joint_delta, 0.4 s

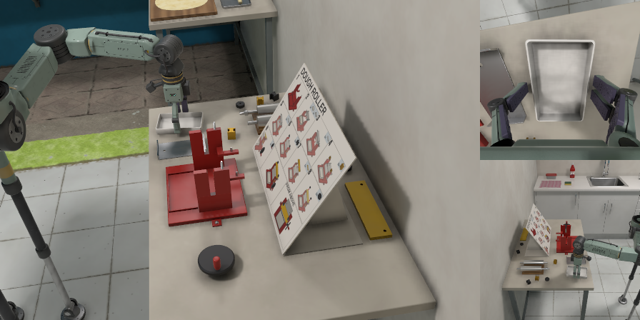R joints -87 100 89 102 -100 -89 -17, 638 289 21, 0 0 -100, -2 100 0, 107. Torso joints 605. Base. Camera 910 -1020 889, -5 78 -62, 100 3 -5

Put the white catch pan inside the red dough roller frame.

R501500500500500500500477
